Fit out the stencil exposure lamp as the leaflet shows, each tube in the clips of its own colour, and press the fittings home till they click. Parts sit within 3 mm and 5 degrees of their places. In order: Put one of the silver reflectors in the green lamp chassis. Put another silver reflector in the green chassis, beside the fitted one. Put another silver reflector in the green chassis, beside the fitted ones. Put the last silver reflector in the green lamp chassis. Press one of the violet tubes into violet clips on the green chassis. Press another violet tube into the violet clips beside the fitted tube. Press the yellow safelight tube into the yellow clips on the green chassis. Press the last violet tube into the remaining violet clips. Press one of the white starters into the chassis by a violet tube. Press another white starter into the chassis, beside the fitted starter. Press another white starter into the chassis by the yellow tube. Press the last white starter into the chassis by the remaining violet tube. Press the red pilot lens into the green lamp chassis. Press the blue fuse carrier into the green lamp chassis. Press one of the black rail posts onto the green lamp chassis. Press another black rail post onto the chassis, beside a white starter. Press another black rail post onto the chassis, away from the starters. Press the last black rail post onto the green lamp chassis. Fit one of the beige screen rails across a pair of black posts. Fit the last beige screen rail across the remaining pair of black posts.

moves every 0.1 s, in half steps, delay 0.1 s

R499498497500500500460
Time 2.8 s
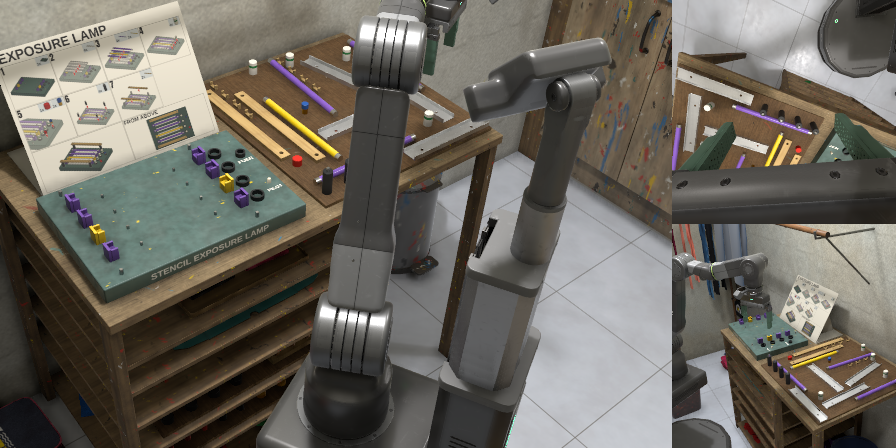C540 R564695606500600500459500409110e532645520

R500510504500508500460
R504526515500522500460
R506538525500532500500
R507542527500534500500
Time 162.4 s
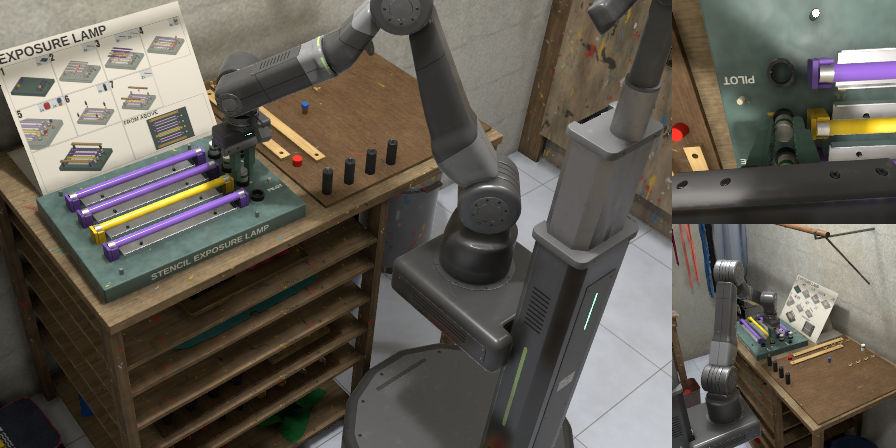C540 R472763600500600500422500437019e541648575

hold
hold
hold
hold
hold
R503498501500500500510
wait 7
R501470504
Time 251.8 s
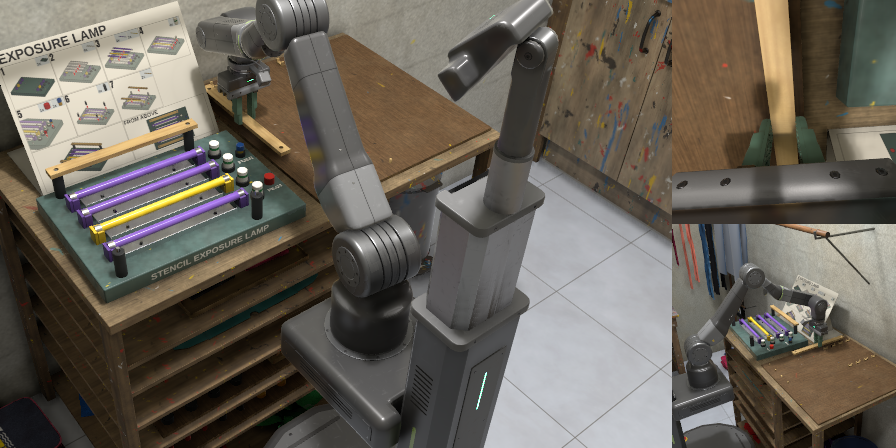C540 R468764661500600500422500437025e498663583

R518398473
R525406462500498500500
R533422449500486500500
R542440438499474498500
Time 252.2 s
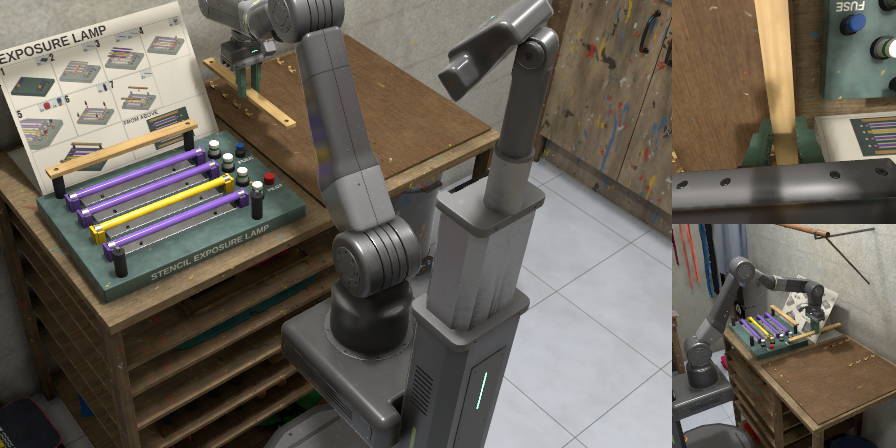C540 R473746654500600500423500436025e505653571

R548462429499468498500
R551480422498466501500
R547492415498464501500
R540496413499464498500
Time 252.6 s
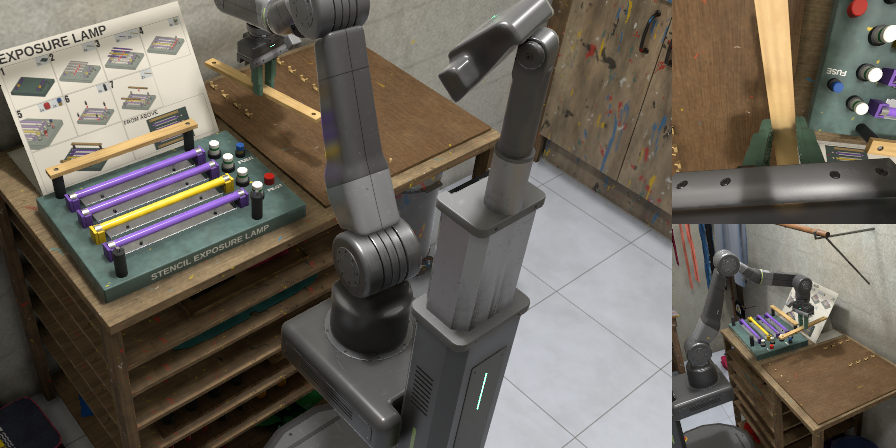C540 R484739636499600500444499417025e515644557

R525498408499464498500
R513498405500464500500
R497498403500464500500
R487498405500464500500
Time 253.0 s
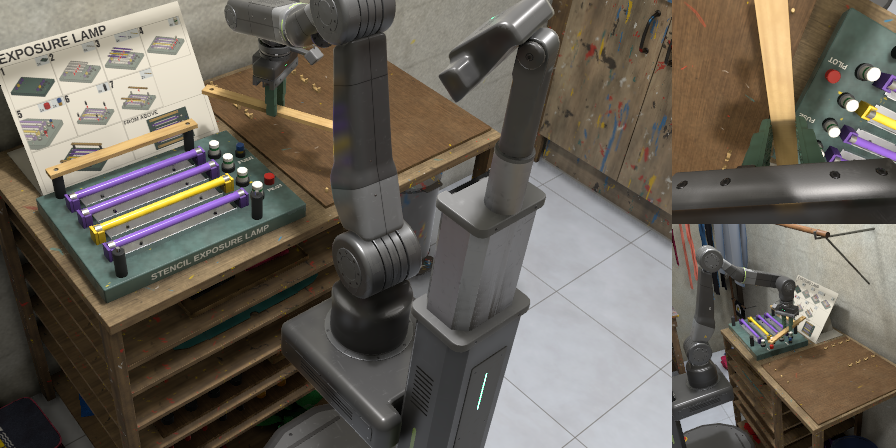C540 R487739619500600500466500406025e522638541

R475498409500464500500
R467498409498466501500
R460500411498466501500
R453500416498464501500
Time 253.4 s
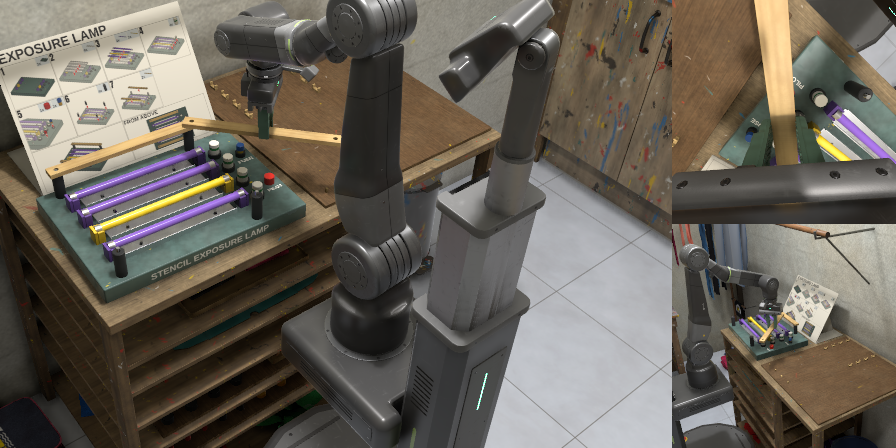C540 R481739599500600500492500400025e528636530

R450498418498464501500
R448498419500464500500
R448502419500464500500
R448504419498464501500
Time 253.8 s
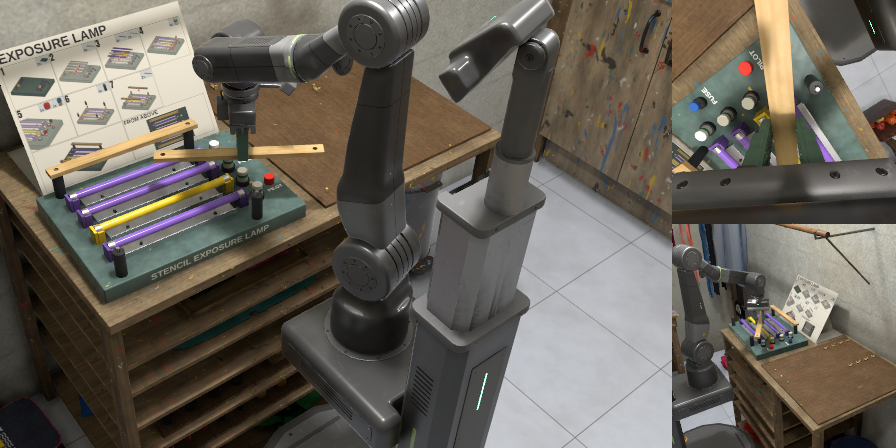C540 R469739578500600501523501403025e531636525

R448506419498466501500
R448510419498466501500
R449520421498464501500
R452528426498466501500
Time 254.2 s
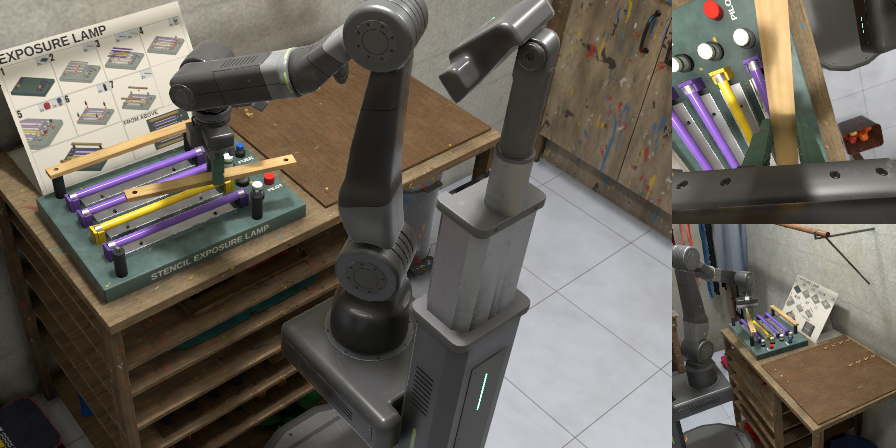C540 R460741563500600501545500411025e529636524

R466538446498476501500
R479542469498486501500
R489528488498494501500
hold
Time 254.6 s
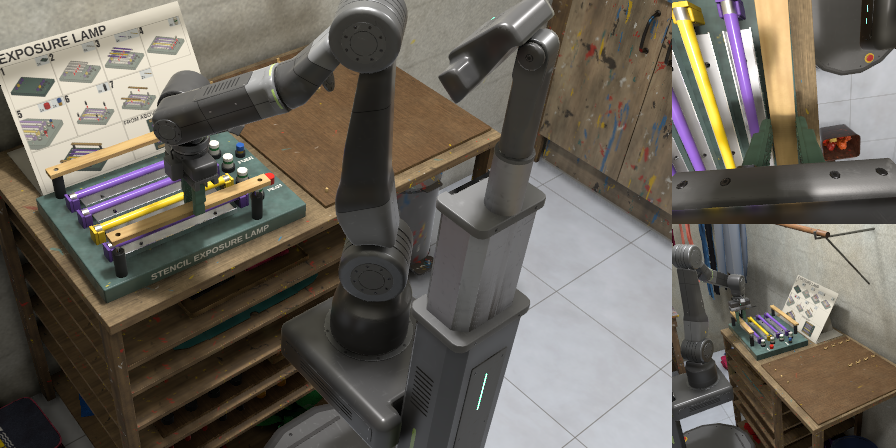C540 R453749553500600500559500419025e523637525

hold
R502500499500500500500
R500500500
R501504502
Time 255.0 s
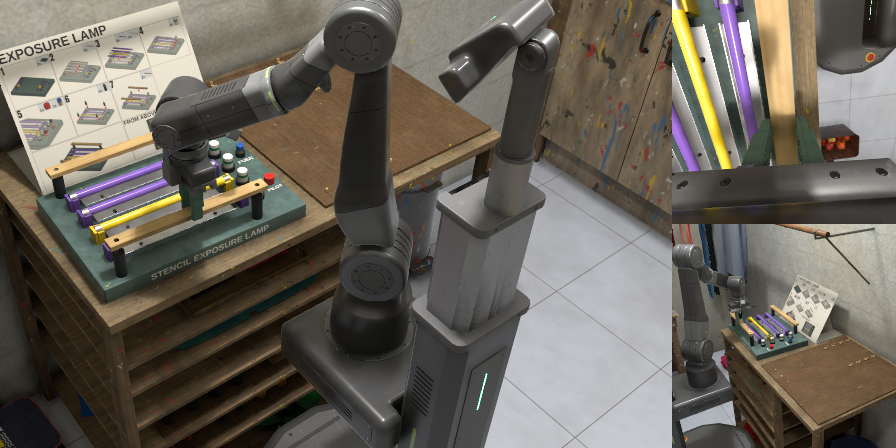C540 R453749552500600500559500420025e523637525

R499508503
R501512502
R501512502
R500512500500498500500
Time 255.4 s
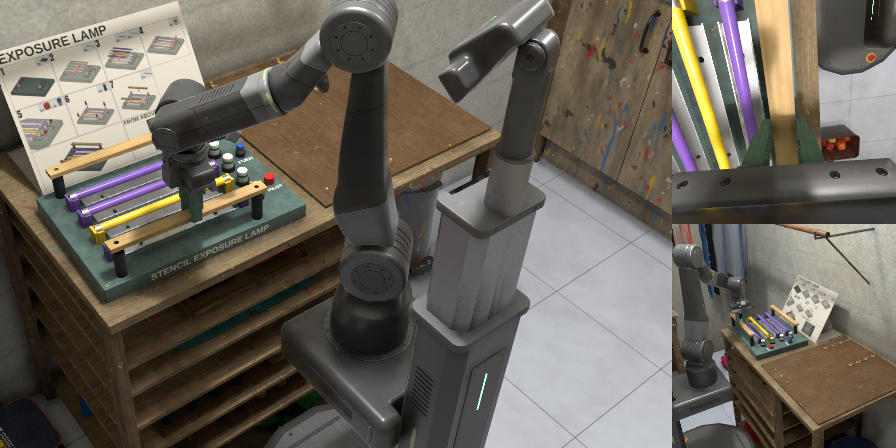C540 R453751553500600500559500420025e521637525

R500512500
hold
hold
R502502499500500500512
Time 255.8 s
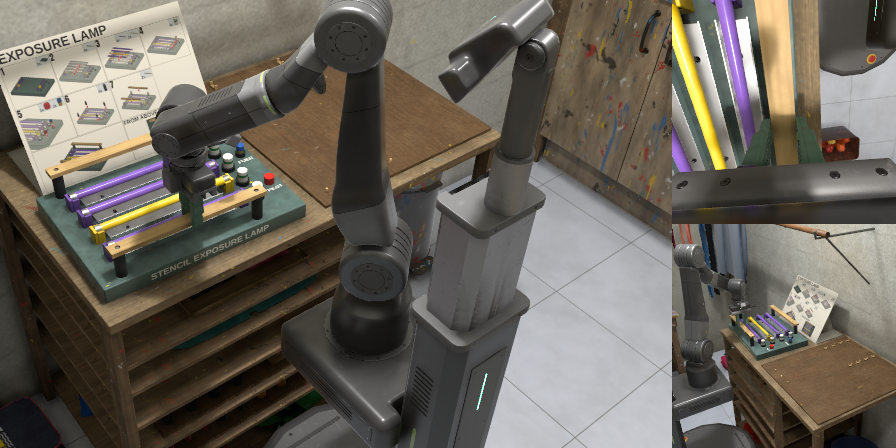C540 R453753553500600500560500420025e520637525

hold
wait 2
R501502502
hold
hold
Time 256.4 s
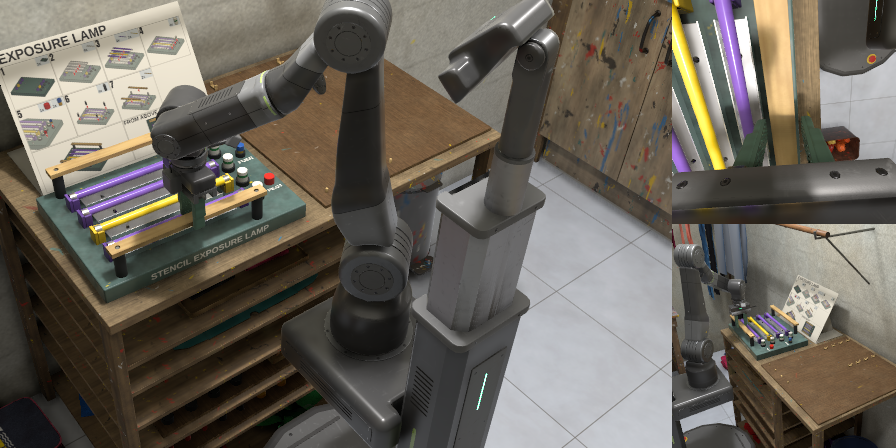C540 R453753553500600500560500420037e519637525

hold
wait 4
R501474502
R503448501
R506424498
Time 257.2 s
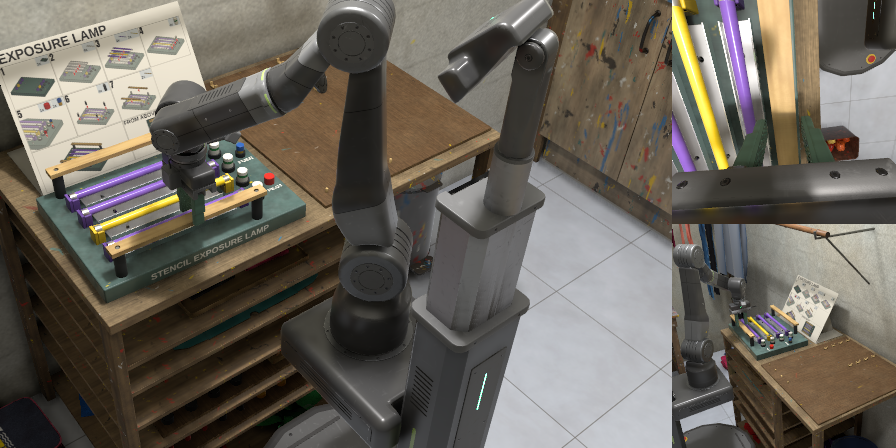C540 R453748553500600500560500420037e523636525

R509410496500500500540
R518404495500500500540
R524408493500500500540
R528426491500500500540
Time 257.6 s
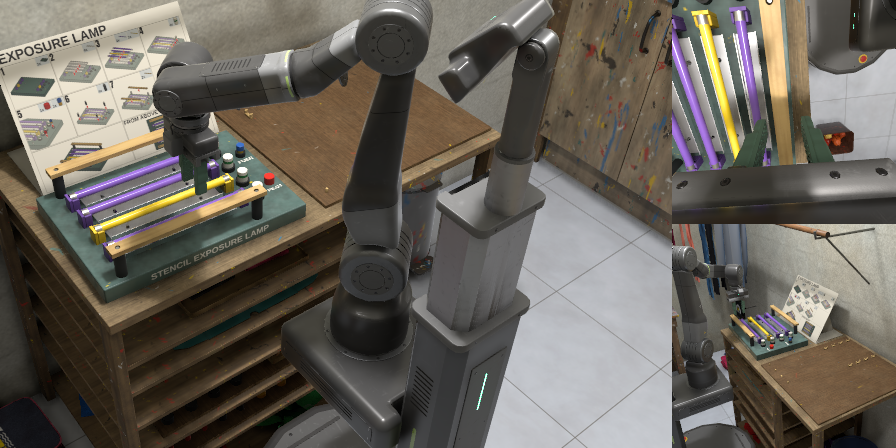C540 R456728552499600500560500420054e537636522

R525448490499500498540
R515474494499500498535
hold
hold
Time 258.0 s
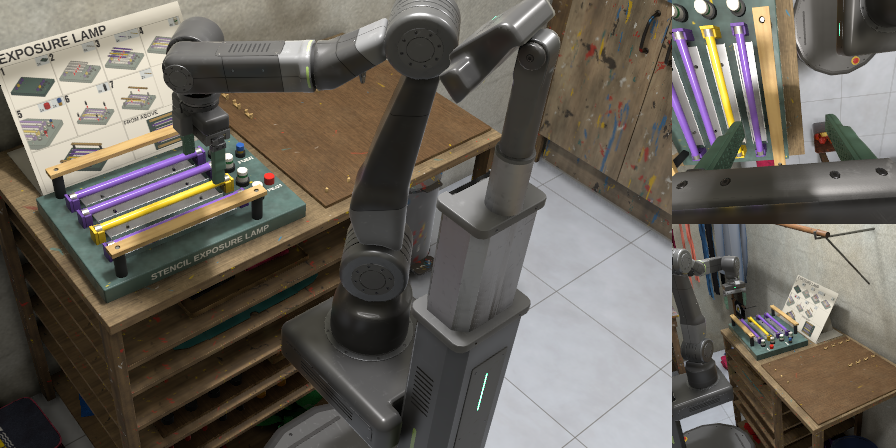C540 R460721551500600500560500420110e543636521

hold
hold
hold
hold
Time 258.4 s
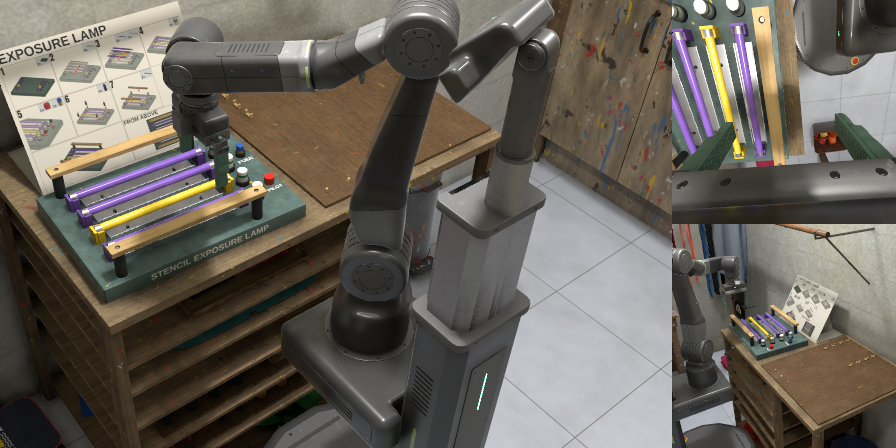C540 R460721551500600500560500420110e543636521

hold
hold
hold
hold
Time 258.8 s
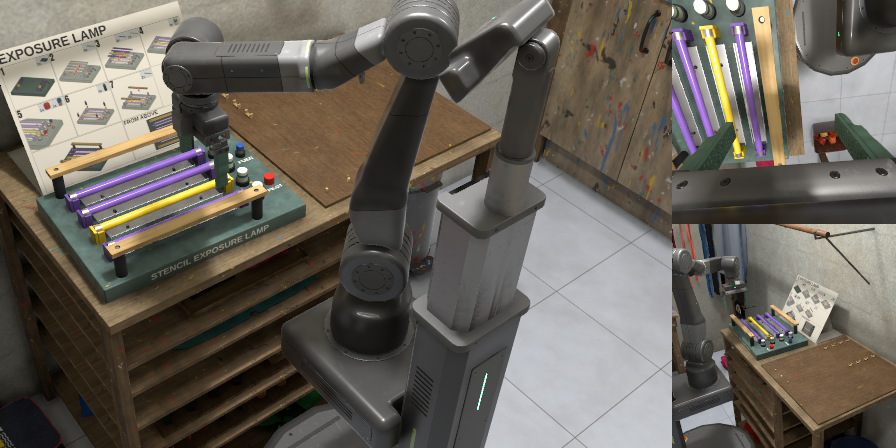C540 R460721551500600500560500420110e543636521

done
